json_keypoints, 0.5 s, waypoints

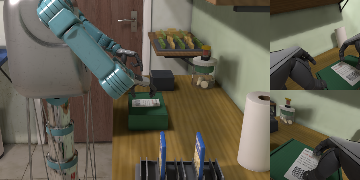R 379 -8 123, 16 39 -91, 98 -16 10, 61, tips 16 9 125, 21 84 125, 4 85 125. L 372 151 184, 20 -54 -82, -90 24 -37, 36, tips 15 -12 124, 16 -82 126, 6 -44 74. Base. Camera 62 -1384 702, 19 91 -37, 98 -20 1
{"right": {"points": [359.5, -54.6, 232.3, 338.9, -1.4, 119.2, 418.3, -14.3, 127.6], "thumb": [15.6, 8.7, 124.5], "index": [20.8, 83.6, 125.3], "middle": [4.2, 85.3, 125.4]}, "left": {"points": [348.8, 215.2, 282.3, 346.9, 157.6, 173.4, 397.6, 144.0, 194.3], "thumb": [15.3, -11.6, 124.5], "index": [15.7, -82.4, 125.7], "middle": [6.1, -43.6, 74.4]}, "base": [0.0, 0.0, 0.000]}

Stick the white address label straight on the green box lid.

{"right": {"points": [329.1, -148.8, 271.7, 318.5, -91.9, 159.1, 396.9, -99.7, 176.7], "thumb": [15.4, 8.8, 124.5], "index": [20.7, 84.1, 126.0], "middle": [4.2, 85.1, 125.4]}, "left": {"points": [349.0, 214.8, 282.3, 345.6, 157.7, 172.6, 399.3, 143.2, 194.8], "thumb": [15.4, -9.0, 124.4], "index": [15.7, -84.4, 125.6], "middle": [5.8, -43.4, 74.2]}, "base": [-0.1, 0.0, 0.000]}
